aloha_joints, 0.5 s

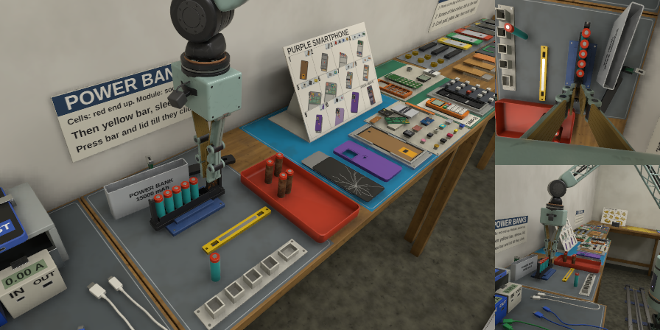R joints -28 41 92 1 46 118, 766 396 91, 0 1 -100, 100 -1 0, 9. Torso joints 155. Camera 249 767 597, 58 -54 -61, -67 -74 3
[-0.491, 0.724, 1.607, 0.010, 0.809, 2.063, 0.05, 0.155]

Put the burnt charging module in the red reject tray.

[-0.493, 0.674, 1.571, 0.002, 0.898, 2.071, 0.00, 0.155]
